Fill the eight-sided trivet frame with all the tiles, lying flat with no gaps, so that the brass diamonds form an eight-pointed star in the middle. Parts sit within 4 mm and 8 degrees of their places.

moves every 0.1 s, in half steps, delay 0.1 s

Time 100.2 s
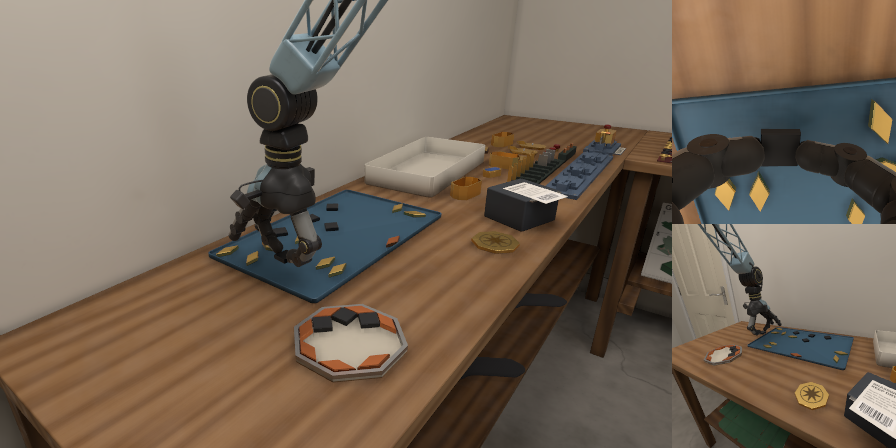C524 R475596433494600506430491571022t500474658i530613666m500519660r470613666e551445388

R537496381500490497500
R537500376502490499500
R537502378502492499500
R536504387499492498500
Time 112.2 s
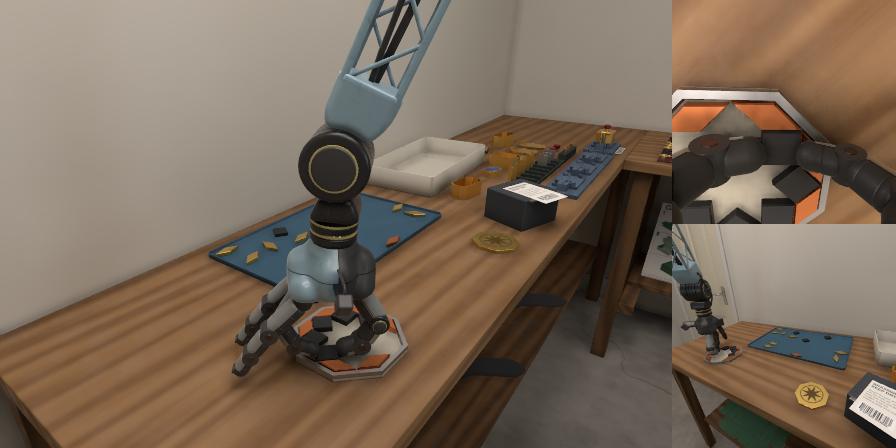C524 R493606380492600499401492489022t500474659i530613666m500519660r470614666e556436377

R500488500t500498500m500502500e506492491
R501476504500498500500t500497500i500505497m500506500r500506496e511484494
R500464527500488500500t500494500i500508494m500508500r500508494e515474521
R502458556500478500500t500491500i500508493m500511500r500509494e519470553
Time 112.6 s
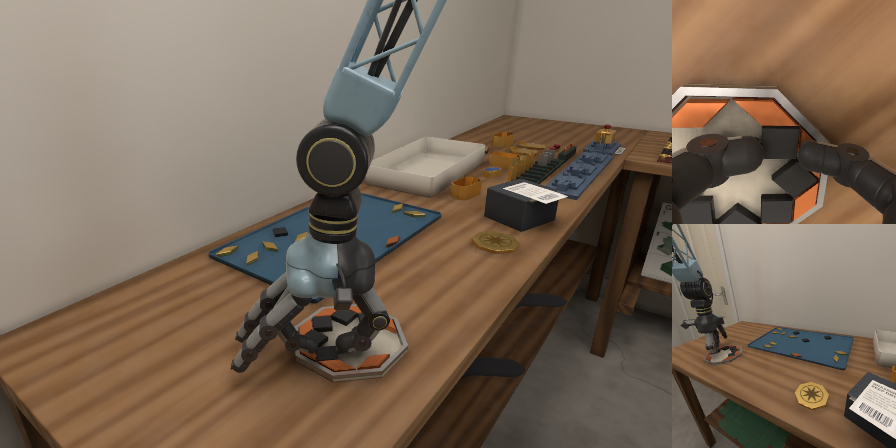C524 R493603381492600498401492488027t500472658i530616664m500522660r470615664e558433377

R502460583500468500500t500493500i500506495r500507495e518474579
R503470595500462500500t500496500i500504496e516482593
R501482609500456500500r500502498
R502494618499452498500i500500499
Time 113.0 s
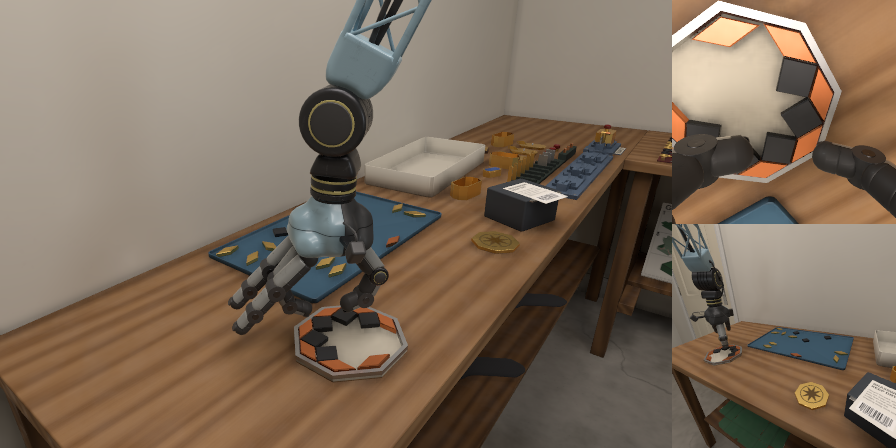C524 R493595397492600497407492465043t500465658i530623658m500532661r470624658e561429395

R502500628499450498500i500505496r500502498
R502502630500448500500i500505496r500504497
R503500632500448500500
R504500636500446500500r500502498
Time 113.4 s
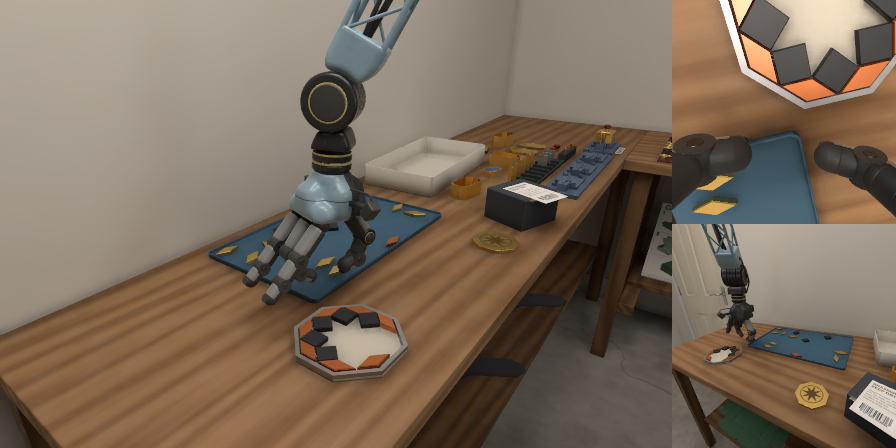C524 R494595423494600495425492434044t500465658i530623658m500532661r470624658e565432419

R503500639500444500500i500501499
R502502638500444500500
R501500636500446500500
R501500636500446500500
